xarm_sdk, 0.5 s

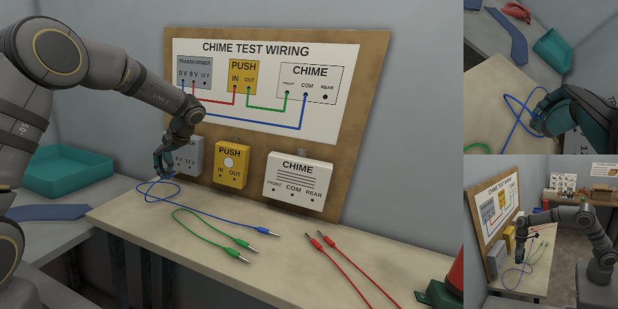R 496 48 944, -4 -16 -99, 17 97 -16, 7, tips 13 31 104, 18 49 104, 3 52 105. Base. Camera -10 -356 1243, 88 35 -33, 40 -91 9
arm.set_servo_cartesian([495.9, 48.4, 944.4, -170.8, -0.8, 169.7])
arm.set_gripper_position(75)
arm.move_thumb(13.1, 30.6, 103.6)
arm.move_index(18.2, 48.9, 104.1)
arm.move_middle(3.3, 51.6, 104.8)
base.move(0.0, 0.0, 0.0)

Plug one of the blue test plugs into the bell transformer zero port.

arm.set_servo_cartesian([508.9, 118.7, 944.9, -168.9, -0.6, 187.3])
arm.set_gripper_position(0)
arm.move_thumb(13.8, 39.4, 100.6)
arm.move_index(16.8, 42.6, 101.9)
arm.move_middle(3.5, 47.6, 103.2)
base.move(0.0, 0.1, 0.0)
